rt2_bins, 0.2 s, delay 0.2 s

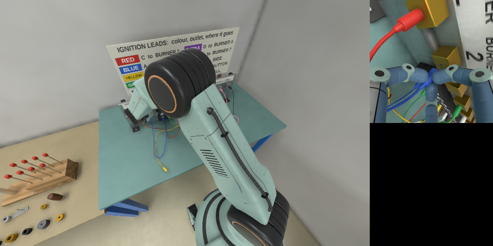R 615 190 986, 69 -17 -71, 35 -78 52, 10, tips 0 -14 132, 9 5 131, -12 7 133. Base. Camera 40 181 1547, 57 -24 -78, -38 -92 0

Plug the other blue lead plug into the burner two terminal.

0 130 127 128 128 128 128 255 128 128 128 128 128 128 128 128 128 128 128 128
